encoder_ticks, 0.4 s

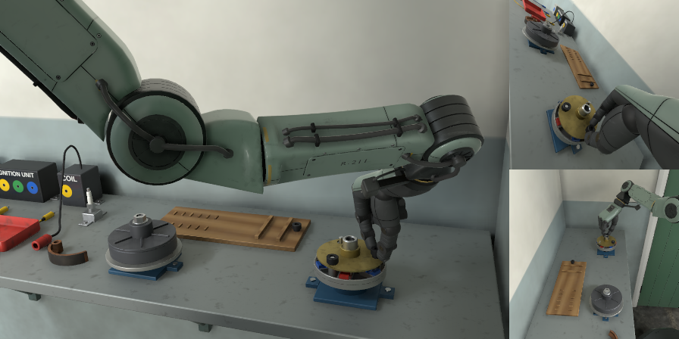R joints 68 31 60 41 -92 -98, 417 -468 88, 9 -2 -100, 87 49 7, 4, tips 20 40 148, 21 74 150, 8 53 78, -14 51 69. Torso joints 818. Base. Camera -351 -447 493, 92 20 -34, 20 -98 -5
2822,2401,2725,2515,997,935,4,20,40,148,21,74,150,8,53,78,-14,51,69,818,0,0,2048

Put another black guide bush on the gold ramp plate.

2822,2401,2725,2515,997,935,7,19,38,149,21,76,150,8,53,78,-14,51,69,818,0,0,2048
